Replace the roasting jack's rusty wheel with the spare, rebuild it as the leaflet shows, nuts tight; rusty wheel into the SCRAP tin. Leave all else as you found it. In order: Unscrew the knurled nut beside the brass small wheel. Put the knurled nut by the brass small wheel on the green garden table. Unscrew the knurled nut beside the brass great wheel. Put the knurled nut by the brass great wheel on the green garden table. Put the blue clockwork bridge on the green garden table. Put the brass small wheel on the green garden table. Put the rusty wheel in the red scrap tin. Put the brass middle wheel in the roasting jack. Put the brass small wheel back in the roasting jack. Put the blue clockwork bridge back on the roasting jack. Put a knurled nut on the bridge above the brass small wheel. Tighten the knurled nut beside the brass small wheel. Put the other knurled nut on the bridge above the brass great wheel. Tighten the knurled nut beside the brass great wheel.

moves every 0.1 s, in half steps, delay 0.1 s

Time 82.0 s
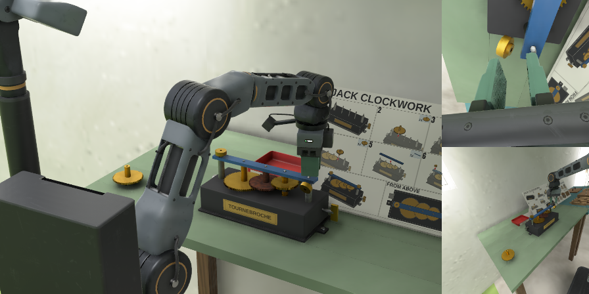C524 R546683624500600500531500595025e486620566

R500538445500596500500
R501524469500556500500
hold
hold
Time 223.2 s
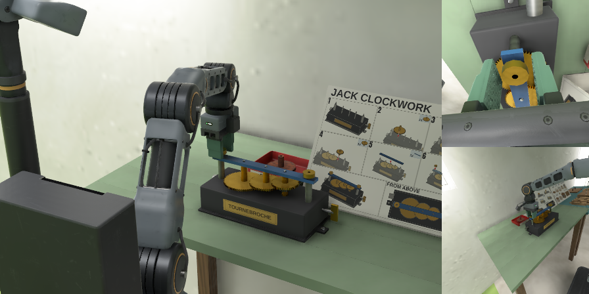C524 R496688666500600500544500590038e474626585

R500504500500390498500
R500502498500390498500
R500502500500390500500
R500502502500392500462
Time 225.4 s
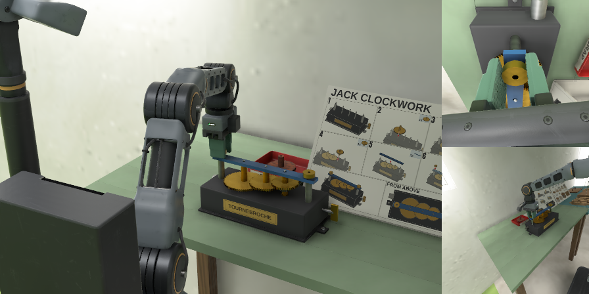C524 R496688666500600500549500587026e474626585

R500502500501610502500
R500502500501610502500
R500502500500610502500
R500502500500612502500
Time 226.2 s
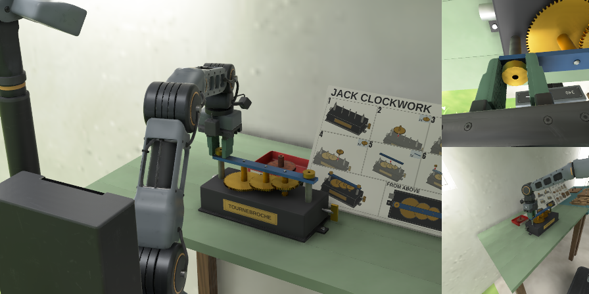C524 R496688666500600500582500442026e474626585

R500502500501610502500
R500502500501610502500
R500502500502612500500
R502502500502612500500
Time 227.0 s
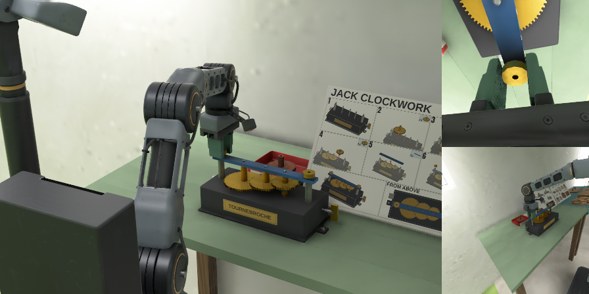C524 R496688666500600499434500424026e474626586

R500502500502572500500
R500502500502532500500
R500502500502492500500
R500502500500462498500
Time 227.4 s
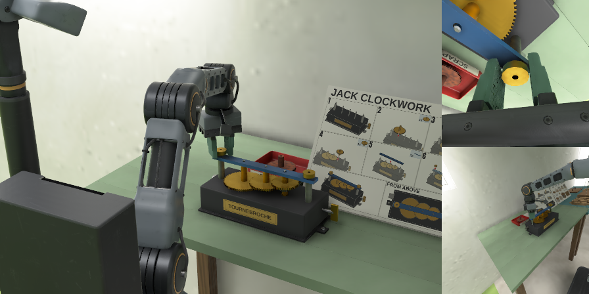C524 R496688666500600500405500469035e474626586

R500502500500428498500
R500502500500402500500
R502500500500392500500
R502502500500390500500
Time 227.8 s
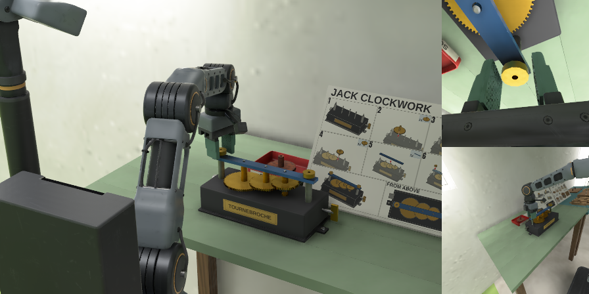C524 R496688666500600500431500427038e474626585

R500502500500390500500
R500502500500390500500
R500502500500390498500
R500502500500388498500
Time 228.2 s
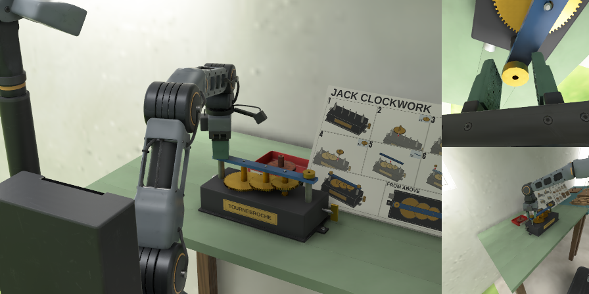C524 R496688666500600500507500400038e474626585

R500502500500388500500
R500502500498390500500
R500502500500390498500
R498502500500390498500
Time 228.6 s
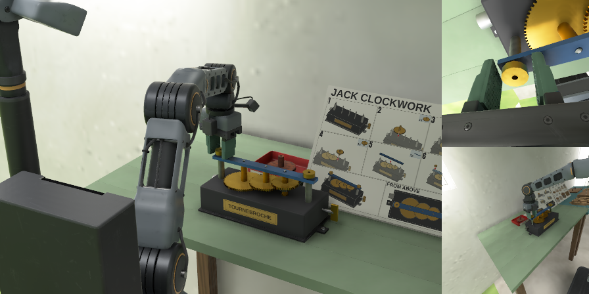C524 R496688666500600500579500439038e474626585

R500502500500390500500
R500502500498390500500
R500502500500390498500
R500502500500390498500
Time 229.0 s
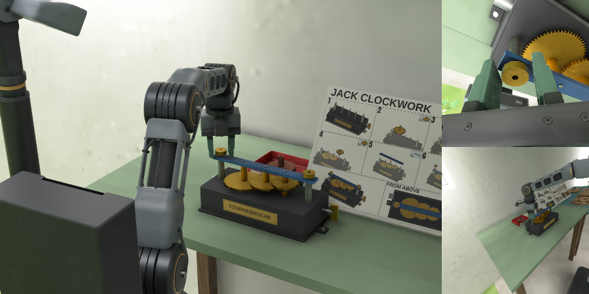C524 R496688666500600500598500518038e474626586

R500502500500390500500
R500502500500388500500
R500500500500388498500
R500500500500390498500
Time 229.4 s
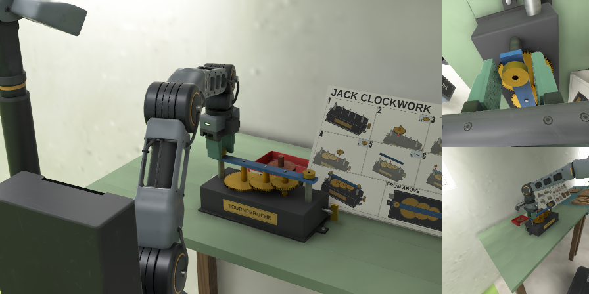C524 R495689666499600500553500585038e474626585

R500502500500390498500
R502502500500390500500
R500502500498390500500
R500502500500392498462
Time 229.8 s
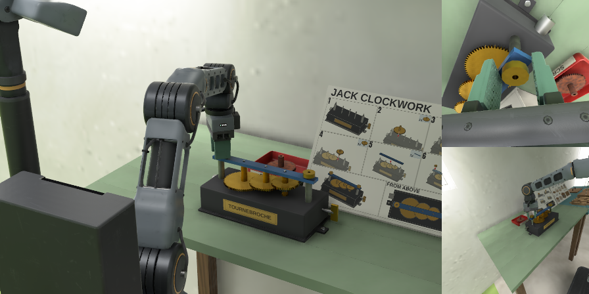C524 R496688666500600500472500596038e474626585

R500502500500402498500
R500502498500418500500
R500502500500452500500
hold
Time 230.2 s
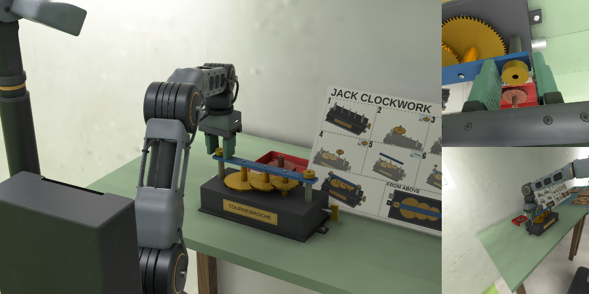C524 R496688666500600500415500553035e474626585

hold
R500502500500500500500
hold
hold
R500502500500546500500
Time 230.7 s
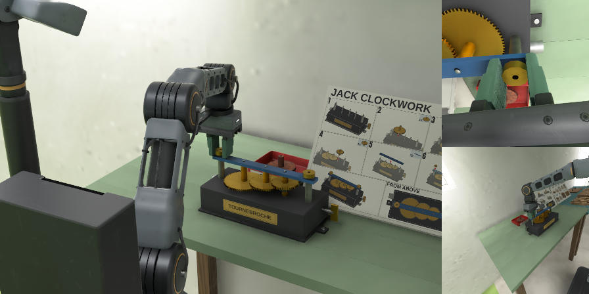C524 R496688666500600500412500547026e474626585

R500502500500594500500
R500502500500610502500
R500502500500610502500
R500502500501610502500
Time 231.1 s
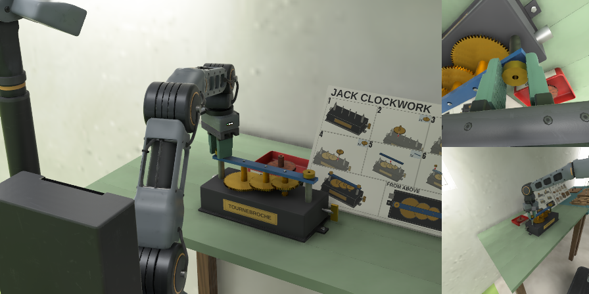C524 R496688666500600500458501591026e474626585

R500502500501610502500
R500502500501612502500
R500502500501612502500
R500502500502610500500
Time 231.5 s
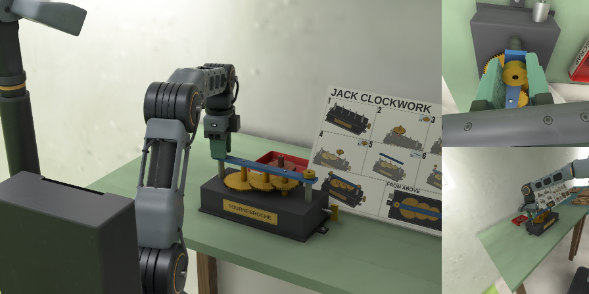C524 R496688666500600499540500592026e474626586

R500502500502610500500
R500502500501610502500
R500502500501610502500
R500502500500610500500
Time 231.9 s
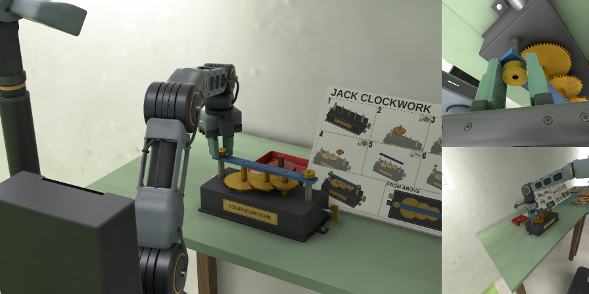C524 R496689666500600500595500532026e474626586

R500502500500610500500
R500502500500612502500
R500502500501612502500
R500502500501610502500
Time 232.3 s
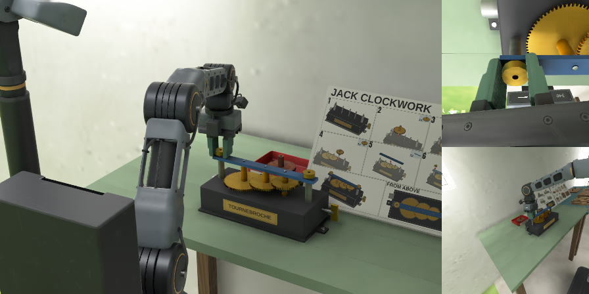C524 R496689666500600500587500451026e474626586

R500502500501610502500
R500502500501610502500
R500502500501610502500
R500502500501610502500
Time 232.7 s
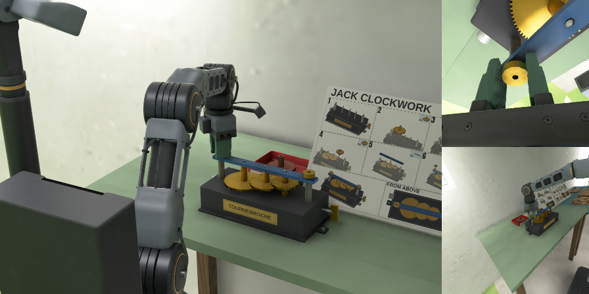C524 R496689666500600499523499403026e474626586

R500502500501612502500
R500502500502612500500
R500502500502610500500
R500502500502610500500
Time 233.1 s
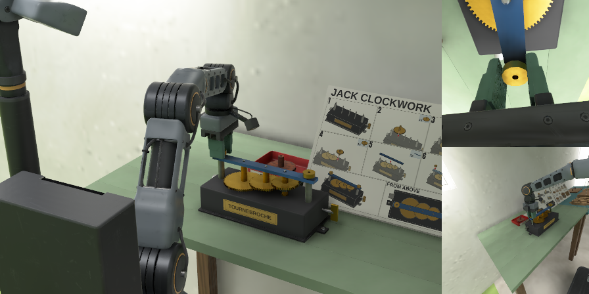C524 R496689666500600499442500418026e474626586

R500502500502604500512
R500502500502572500500
R500502500502532500500
R500502500502492500500
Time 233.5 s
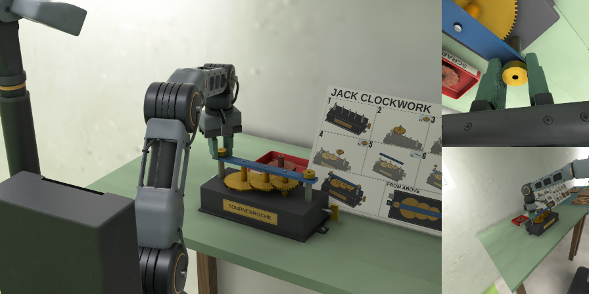C524 R496689666500600499405500468026e474626586

R502502500502462500500
R502500500500428498500
R500502500500402498500
R498502500500392500500
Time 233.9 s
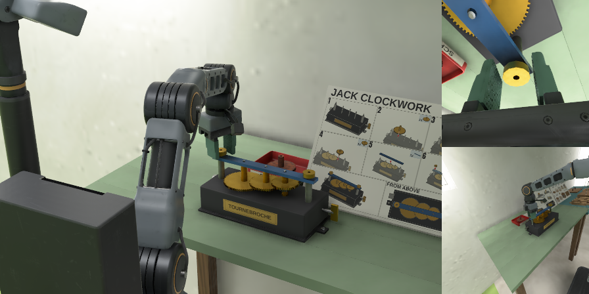C524 R496689666500600500424500435038e474626585

R500502500500390500500
R502502500500390500500
R500502500500390500500
R500502500500388498500
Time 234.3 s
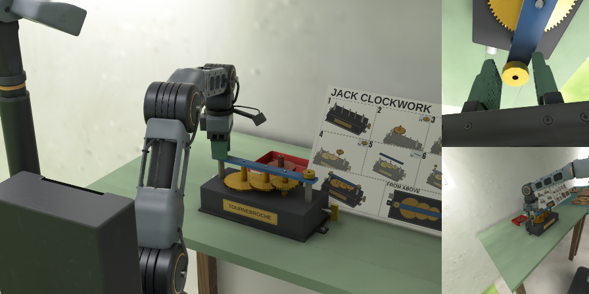C524 R496689666500600500497500400038e474626585

R500502500500388498500
R500502500500390500500
R500502500498390500500
R500502500500390498500
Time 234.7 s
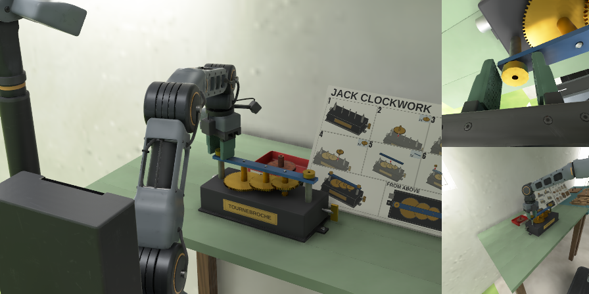C524 R496689666499600500572501431038e474626585

R500502500500390498500
R500502500500390500500
R500502500498390500500
R500502500500388498500
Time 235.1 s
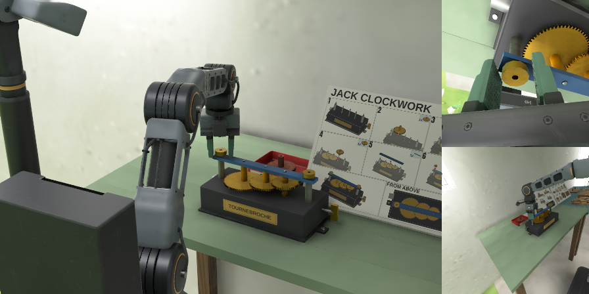C524 R496689666499600500600501507038e474626585

R500500500500388498500
R500500500500390500500
R500502500500390500500
R500504500500390498500
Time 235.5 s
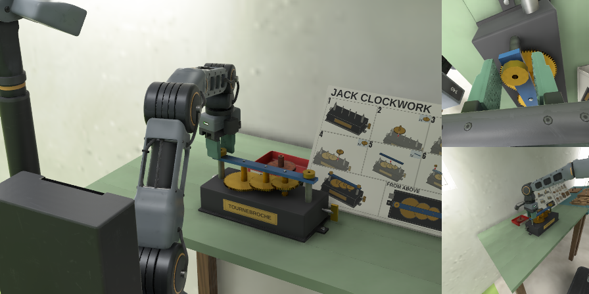C524 R496689666499600500561500579038e474626586

R500502500500390498500
R500502500500390498500
R500502500500390500500
R500502500498390500500
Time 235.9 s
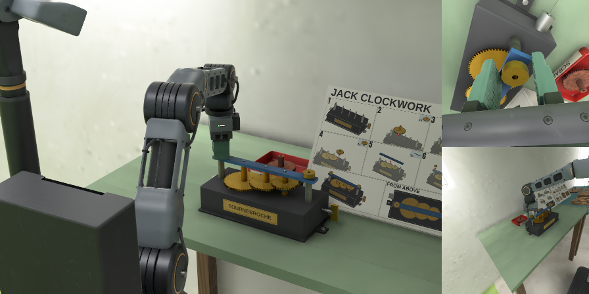C524 R496689666500600500483500598038e474626585

R502502500500392498462
R500502500500402498500
R500500498500418500500
R500502500500452500500
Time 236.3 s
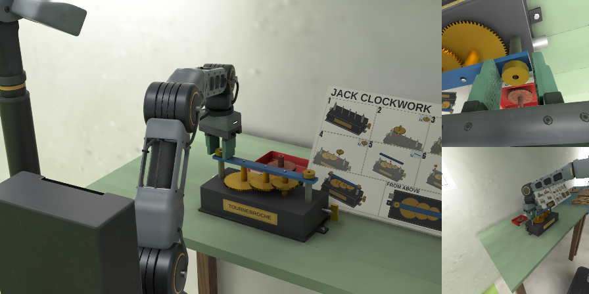C524 R496689666500600500419500559038e474626585

R500502500500484500500
hold
hold
hold
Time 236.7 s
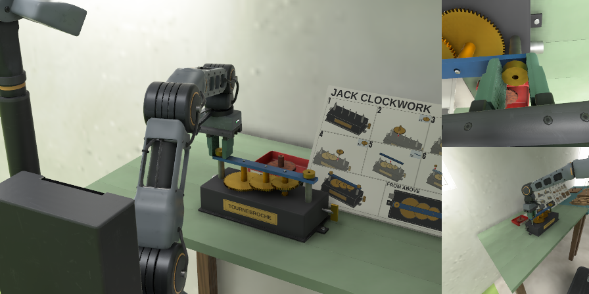C524 R496689666500600500412500547027e474626585

hold
R500502500500546500500
R500502500500594500500
R500502500500610500500
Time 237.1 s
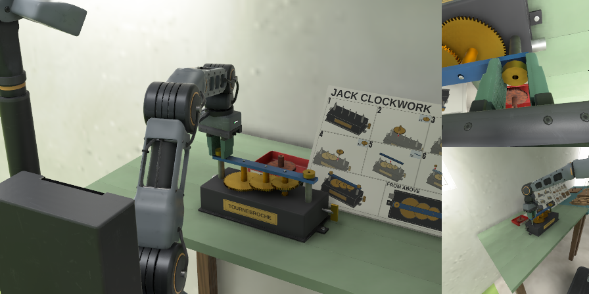C524 R496689666500600500425500567026e474626585

R500502500500610502500
R500502500501610502500
R500502500502610500500
R500502500502610500500
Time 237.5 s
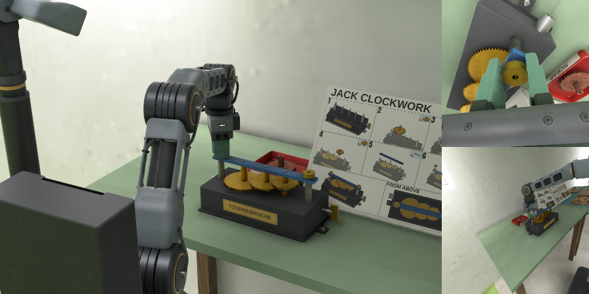C524 R496689666500600499499501600026e474626586

R500502500501610502500
R500502500501612502500
R500502500502612500500
R500502500500610500500
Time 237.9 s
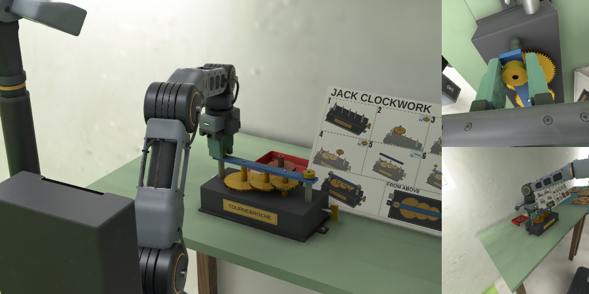C524 R496689666500600500574500568026e474626586

R500502500502610500500
R500502500502610500500
R500502500501610502500
R500502500501612502500
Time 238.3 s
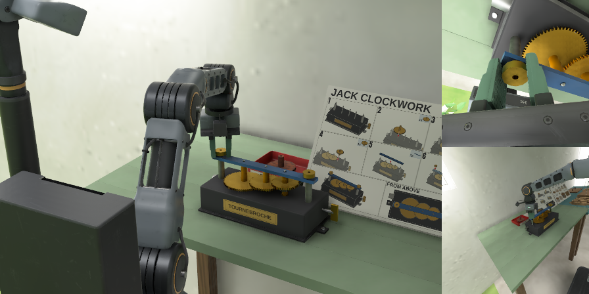C524 R496689666500600500600500491026e474626585

R500502500501612502500
R500502500501610502500
R500502500501610502500
R500502500501610502500
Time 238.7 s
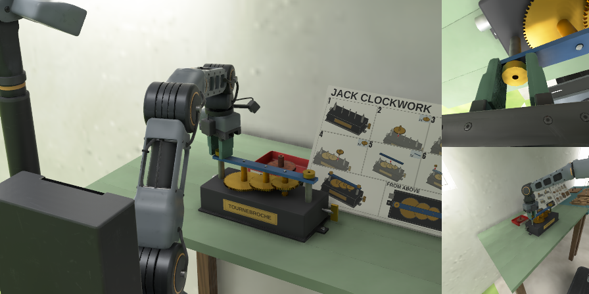C524 R496689666500600499560499420026e474626586

R500502500501610502500
R500502500502610500500
R500502500502610500500
R500502500502612500500
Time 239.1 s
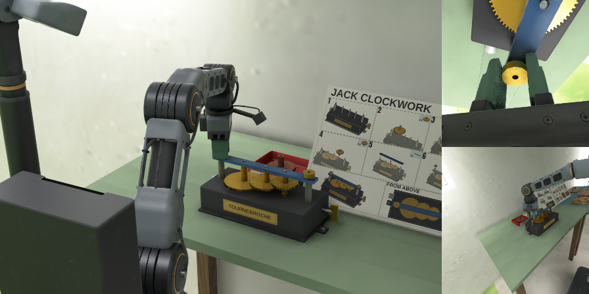C524 R496689666500600499481499402026e474626586

R500502500502612500500
R500502500502610500500
R500502500502604500512
R500502500502572500500
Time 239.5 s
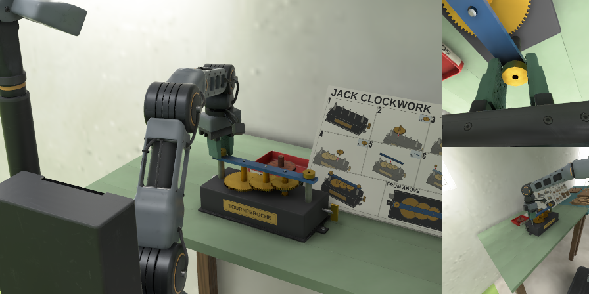C524 R496689666500600499415500448026e474626586

R500502500502532500500
R500502500502492499500
R500502500502462499500
R500502500502432500500
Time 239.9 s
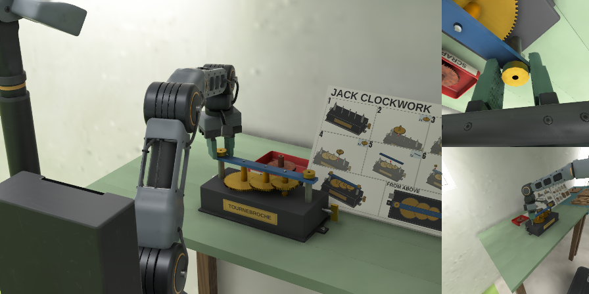C524 R496689666501600500408500461037e474626586

R502502500500410500500
R502502500500400500500
R500502500500398500500
R500502500500398498500
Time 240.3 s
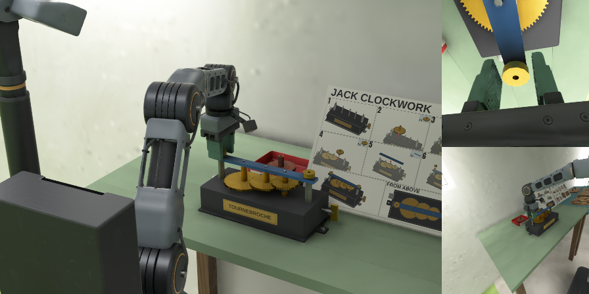C524 R496689666500600500452500412038e474626585

R500502500500398498500
R500502500498398500500
R500502500498398500500
R500502500500400500500
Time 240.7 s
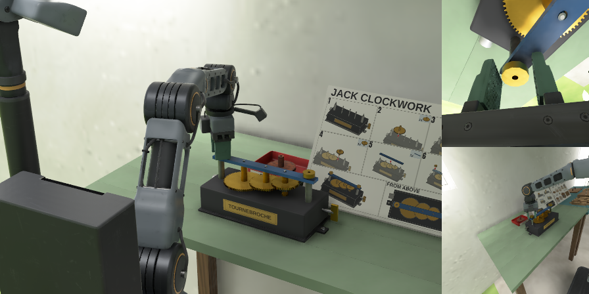C524 R496689666500600500527500404038e474626585

R500500500500400500500
R500502500500398498500
R500502500500398498500
R500502500500398500500
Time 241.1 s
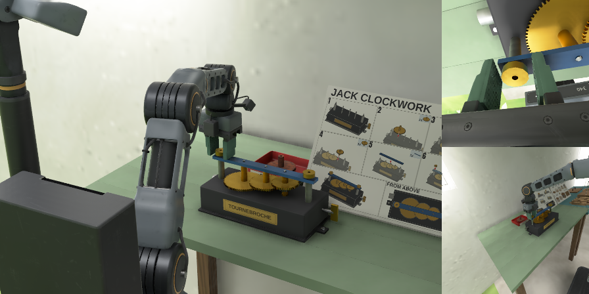C524 R496689666500600500586500450038e474626585

R500502500500398500500
R500502500500398500500
R500500500500398498500
R500502500500400498500
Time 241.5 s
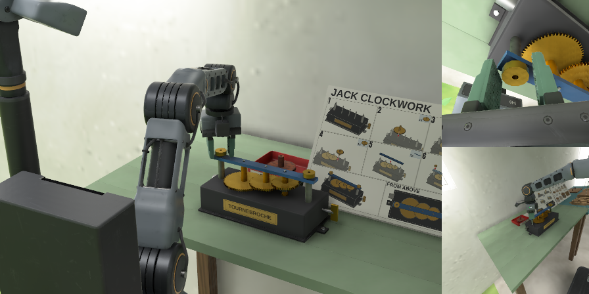C524 R496689666499600500597501524038e474626585

R500502500500400498500
R500502500498398500500
R500502500498398500500
R500502500500398500500
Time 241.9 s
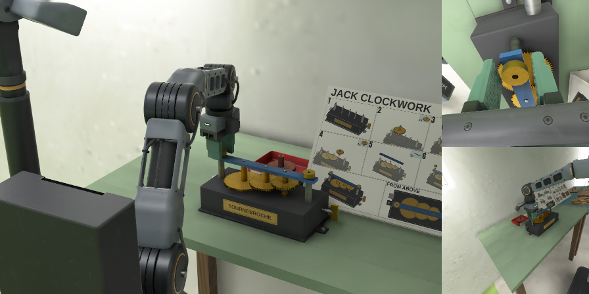C524 R496689666500600499553501585038e474626586

R500502500500400498462
R500502500500408498500
R500502500500420500500
R500502500500452500500
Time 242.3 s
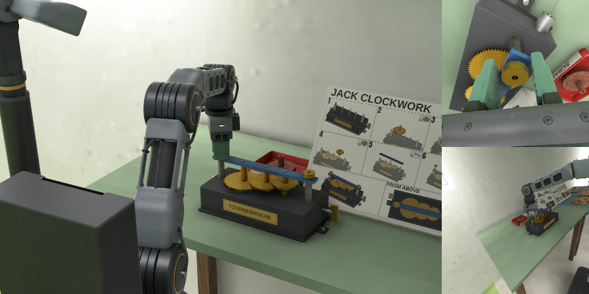C524 R495689666500600500484500599032e474626586

R502502500
hold
hold
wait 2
R500502500500542500500
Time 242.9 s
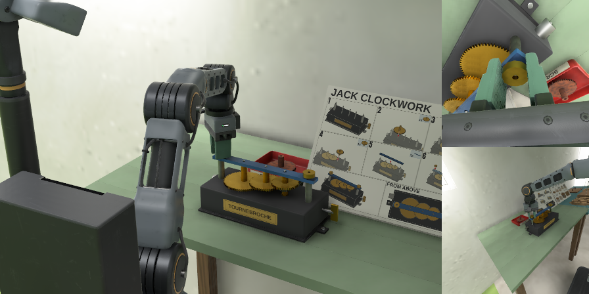C524 R496689666500600500471500596026e474626586

R500502500500586500500
R500502500500602500500
R500502500501602502500
R500502500501602502500
